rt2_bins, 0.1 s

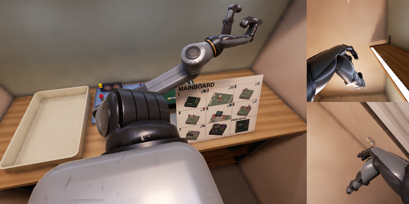R 513 -296 504, 79 61 -4, 61 -79 8, 96, tips 17 -13 122, 29 106 123, 6 107 125, -18 107 121. L 446 506 531, 46 41 79, -88 27 38, 28, tips 17 -15 108, 27 -77 109, 6 -44 75, -13 -40 67. Head 79 49. Camera 65 77 677, 13 64 -75, 98 -19 0

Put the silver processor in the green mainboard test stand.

0 128 128 128 128 128 128 0 128 128 128 128 128 128 128 128 128 128 128 128 122 148 119 83 117 125 179 128 128 128 128 128 128 128 128 128 128 128 128 128 128
